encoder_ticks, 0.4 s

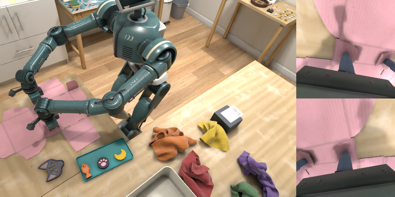R joints 75 15 -84 54 -97 78 -143, 589 -95 19, 1 13 -99, 1 -99 -13, 0. L joints 75 12 -85 52 -96 78 -139, 586 64 20, 0 -15 -99, 2 -99 15, 0. Torso joints 347. Base. Camera 639 759 985, -46 -45 -76, -78 62 10
2903,2224,1088,2664,947,2935,423,0,2905,2183,1085,2642,955,2932,462,0,347,0,0,2048

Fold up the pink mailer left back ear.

2947,2240,1080,2698,946,2991,447,0,2950,2194,1074,2685,951,2989,501,14,346,0,0,2048
